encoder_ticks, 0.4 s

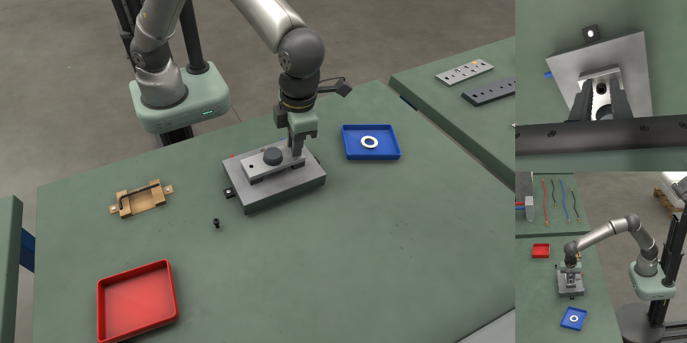R joints -37 32 -23 80 13 70 113, 575 218 944, 0 0 -100, 99 -17 0, 21. Torso joints 405. Camera 990 -27 1443, -59 22 -77, 39 92 -4
1626,2418,1788,2962,2196,2840,3330,21,405

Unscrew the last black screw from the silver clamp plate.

1624,2418,1785,2962,2198,2840,3350,21,405
